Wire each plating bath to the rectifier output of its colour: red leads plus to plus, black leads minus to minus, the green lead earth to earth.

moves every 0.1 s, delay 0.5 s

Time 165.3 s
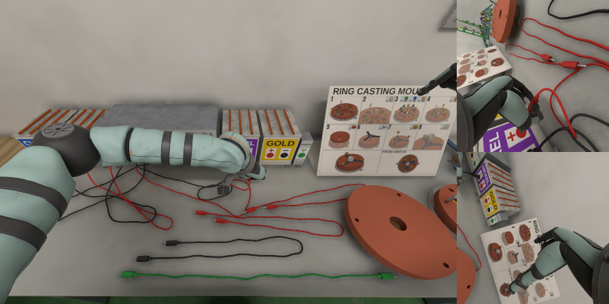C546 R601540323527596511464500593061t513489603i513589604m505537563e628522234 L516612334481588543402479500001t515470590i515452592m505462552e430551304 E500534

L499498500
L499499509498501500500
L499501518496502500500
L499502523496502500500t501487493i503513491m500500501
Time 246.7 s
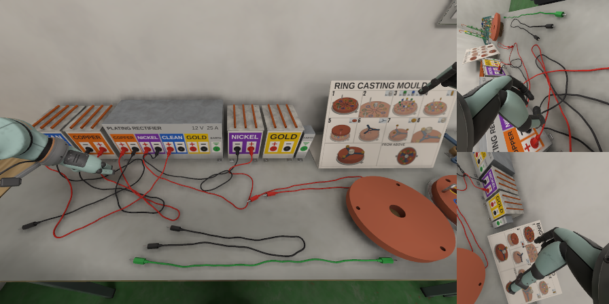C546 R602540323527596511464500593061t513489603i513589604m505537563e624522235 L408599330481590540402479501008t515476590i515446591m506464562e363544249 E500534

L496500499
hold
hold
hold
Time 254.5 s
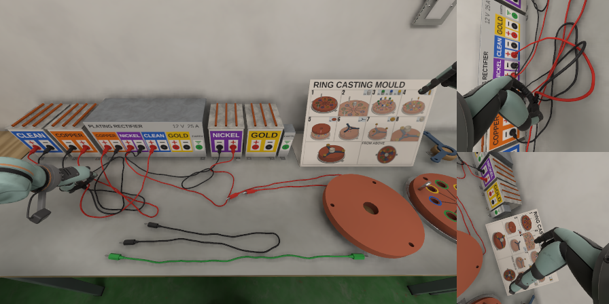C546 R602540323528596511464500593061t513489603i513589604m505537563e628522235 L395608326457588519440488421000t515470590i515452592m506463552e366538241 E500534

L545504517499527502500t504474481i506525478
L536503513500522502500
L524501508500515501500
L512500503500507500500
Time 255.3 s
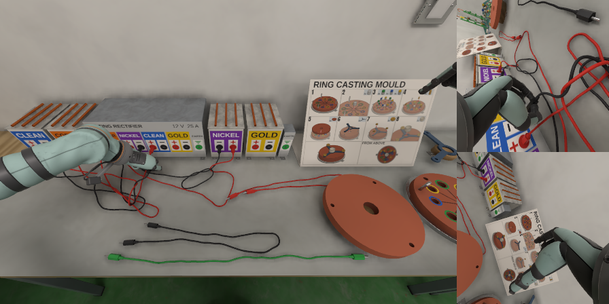C546 R602540323527596510464500593061t513489603i513589604m505537563e628522234 L438611343480588543402480497000t513469589i516452592m506462552e378562271 E500534

Lt508488494i502513491m500500499
Li503513492
Lm500500501
L499499499500500501500
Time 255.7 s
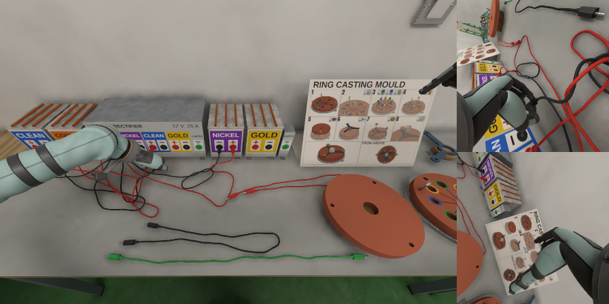C546 R602540323527596511464500593061t513489603i513589604m505537563e628522234 L440612344482588543402480500000t509469589i516453592m506462552e379563272 E500534

hold
hold
hold
hold
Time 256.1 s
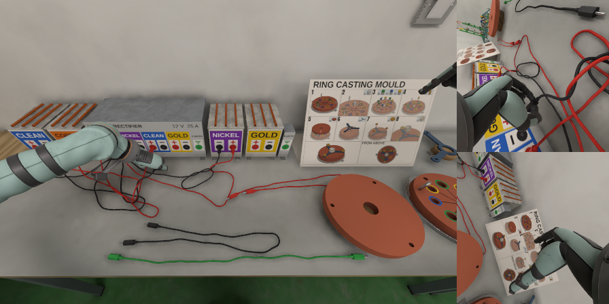C546 R602540323527596511464500593061t513489603i513589604m505537563e628522234 L440612344482588543402480500001t513471590i516453592m506462551e379563271 E500534

hold
hold
L500500509498498500500
L500501519496496499500
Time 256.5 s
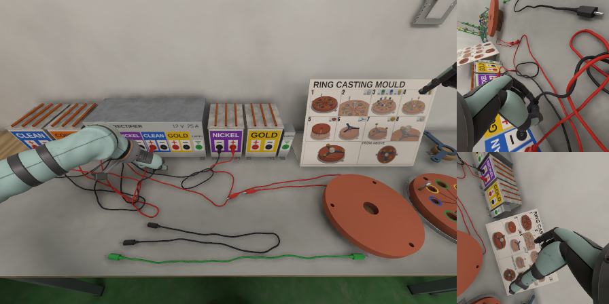C546 R602540323527596511464500593061t513489603i513589604m505537563e628522234 L440612344481588543402479500001t514471590i515453592m506462552e379563272 E500534

L499502524495495499500t504484491i503514491
L499502524494495500500t504481489i504516489
L500501519496497500500t504479487i505518487
L500500513498498500500t504477485i505520484
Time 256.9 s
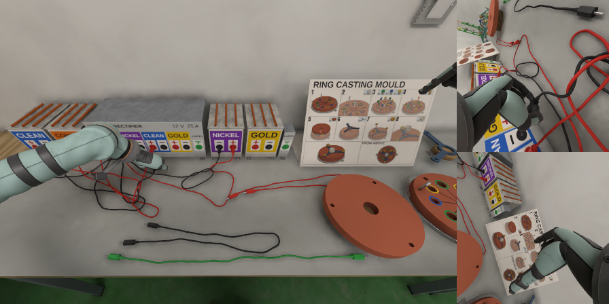C546 R602540323527596511464500593061t513489603i513589604m505537563e628522234 L440612344481588543402479500001t514471590i515453592m506462552e379563272 E500534

L499499509t504475483i506522482
L499499507500499501500t504476483
L500499507t503480487i505519486
L500498507t502484491i504516490m500500499
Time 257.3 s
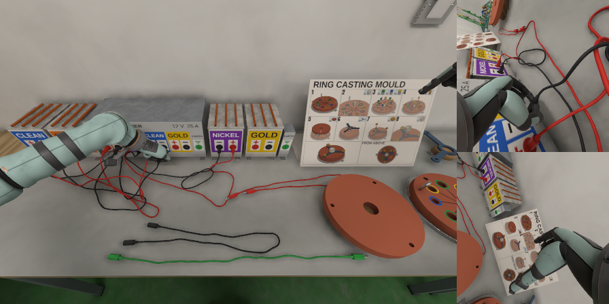C546 R602540323527596510464500593061t513489603i513589604m505537563e628522234 L440614355479592533402480495001t516471590i515453592m506462552e387565281 E500534

L499498507t501487493i503513492
L500498506
L500498503m500500501
Lt501484491i504516489
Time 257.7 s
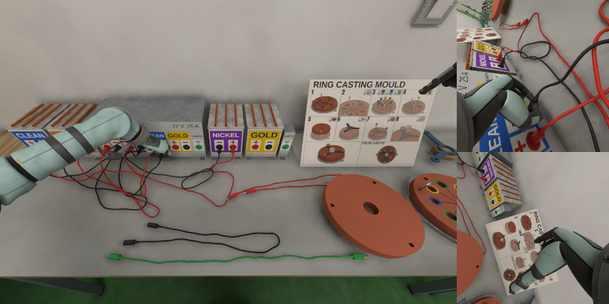C546 R602540323527596511464500593061t513489603i513589604m505537563e628522234 L440614360478592531402479494000t516470590i515452592m506462552e391565284 E500534

Lt500482489i504518487
Lt501479487i505520485
Lt501477485i505522483
Lt501475482i506524480
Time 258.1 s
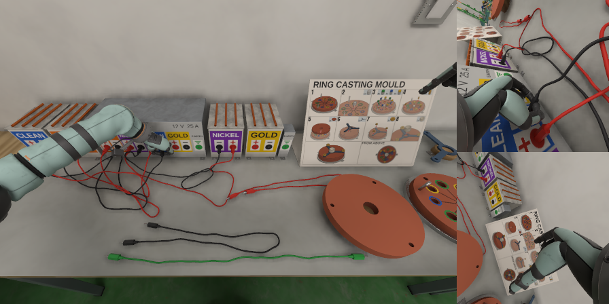C546 R602540323527596511464500593061t513489603i513589604m505537563e628522234 L440614362478592532402479494001t517470590i515452592m506462551e392565286 E500534

L498499501t502475481i507524478
hold
hold
hold
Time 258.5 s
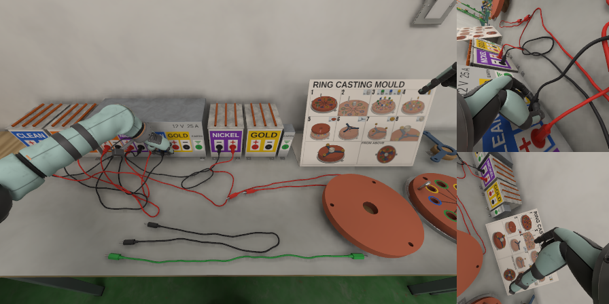C546 R602540323527596511464500593061t513489603i513589604m505537563e628522235 L440614362478592532402479494000t518470590i515452592m506462552e392565286 E500534

hold
L499498495
L499499491t498479486i505522482
L500499490t498482489i505520486
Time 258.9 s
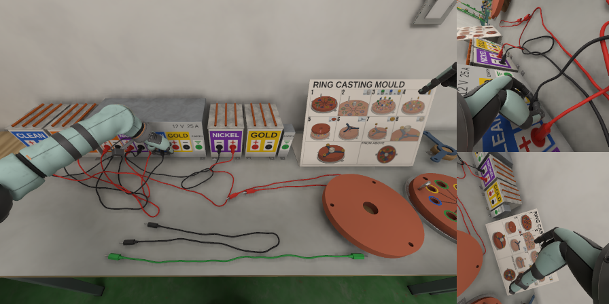C546 R602540323527596511464500593061t513489603i513589604m505537563e628522234 L440614363478592532402479494000t519469589i515452592m506462552e393565286 E500534

L500498490t497486492i504517489m500500498
Lt497490495i503513492
L500499497t497493497i502510494
Lm500500501
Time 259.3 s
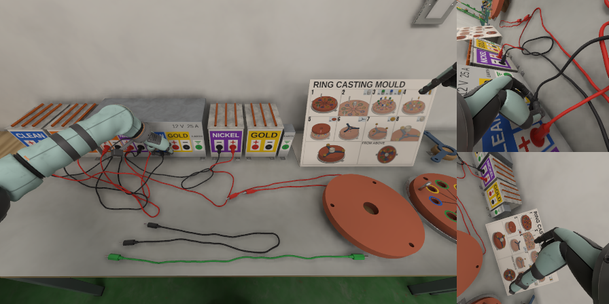C546 R602540323527596511464500593061t513489603i513589604m505537563e628522234 L439614361478592532402479493000t520469589i515452592m506462552e392565285 E500534

Li502509494
hold
hold
L500497501500503499500t501492496i502509495
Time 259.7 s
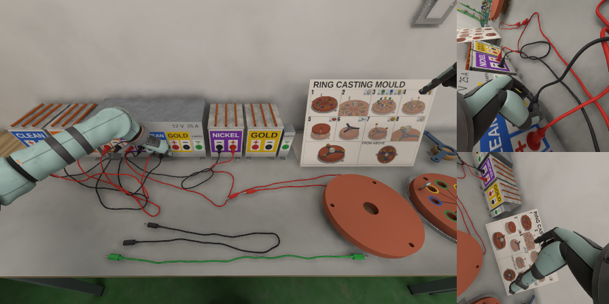C546 R602540323527596511464500593061t513489603i513589604m505537563e628522234 L440614359478592532402479494001t515471590i515452593m506462551e390565283 E500534

L500497503500506499500
L499498504500506500500m500501501
L499498506500504500500
L500497507500502500500
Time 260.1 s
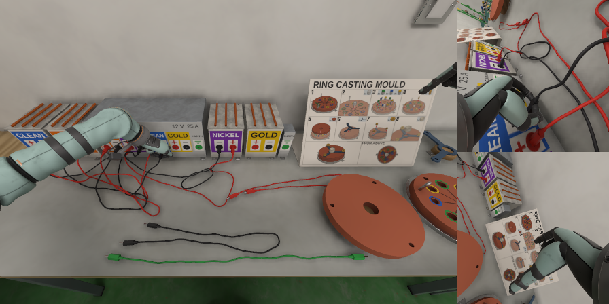C546 R602540323527596511464500593061t513489603i513589604m505537563e628522234 L440614358478592532402479494002t514471591i515452593m506461552e390565283 E500534

L500498506
L499498504t501491496
Lt500490495i501511494
Lt500488495i501512493
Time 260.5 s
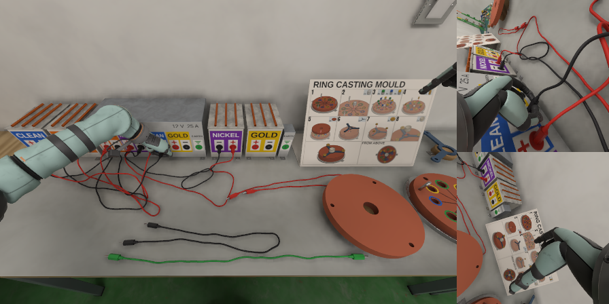C546 R602540323527596511464500593061t513489603i513589604m505537563e628522234 L440614360481593533402480501002t514471590i516452593m506462552e391565284 E500534

Lt501487494i502513492
Lt501486493i501515490
Lt502485492i502516489
L500498498t501485492
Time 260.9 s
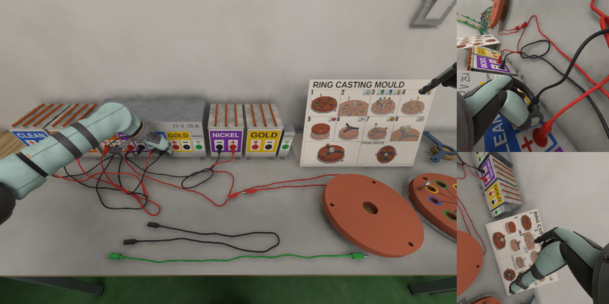C546 R602539323527596511464500593061t513489603i513589604m505537563e628522235 L440614363481593533402479502001t515471590i516452593m506462553e393566287 E500534

L500498493
L499499491
L499498490t502489495i503512492
L500498492t502493498i502508496
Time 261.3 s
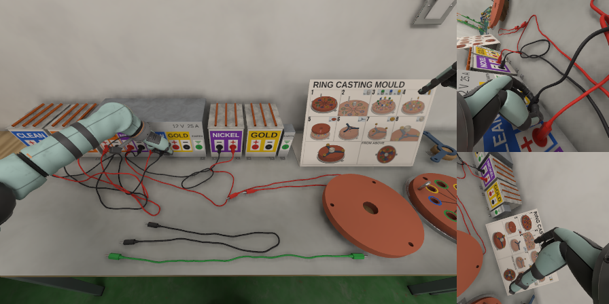C546 R602540323527596511464500593061t513489603i513589604m505537563e628522235 L440614363481592533402479502001t515470590i516452592m506462553e393566286 E500534

hold
hold
hold
hold
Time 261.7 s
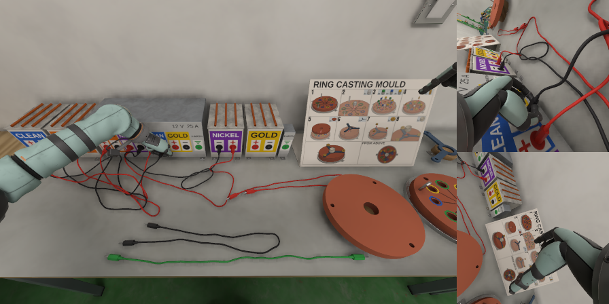C546 R602540323527596510464500593061t513489603i513589604m505537563e628522234 L440614359481592533402479502000t513470590i515452592m506462553e391565284 E500534

hold
L499497500502497500500
L499497501503494500500
L499497502502492500500
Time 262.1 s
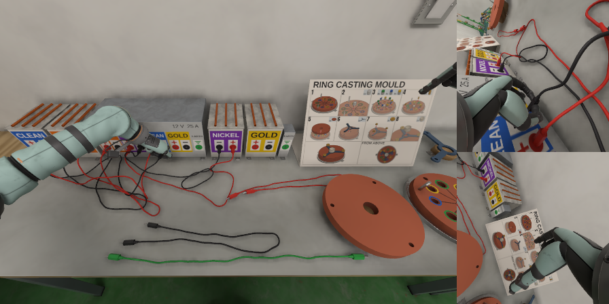C546 R602540323527596511464500593061t513489603i513589604m505537563e628522234 L440614359481593533402479502001t514471591i517452593m506462553e390565283 E500534

L499498504502492500500
L499498505502494500500
L500498505502496500500
L500498506
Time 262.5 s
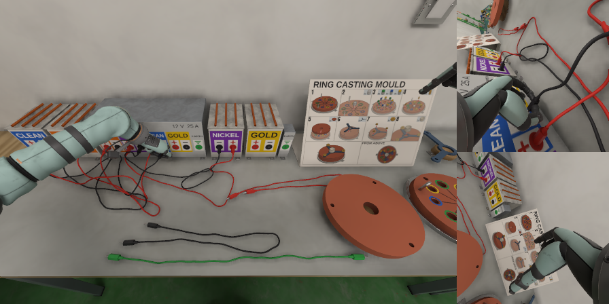C546 R602540323527596511464500593061t513489603i513589604m505537563e628522234 L440613359480592534402479498001t514471591i517452593m506462553e390565283 E500534

L500498506
L499498503
Lt502490495i500510494
Lt503489494i501511493
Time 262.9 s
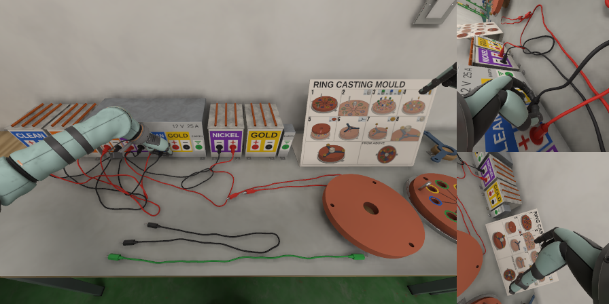C546 R602540323527596511464500593061t513489603i513589604m505537563e628522234 L439613361476591534403479488001t514471591i517452593m506462553e390565283 E500534

Lt503487493i502512492
Lt503486493i503514492
L499498501t503482490i504517488
L499498503t505474481i506524479m500500501
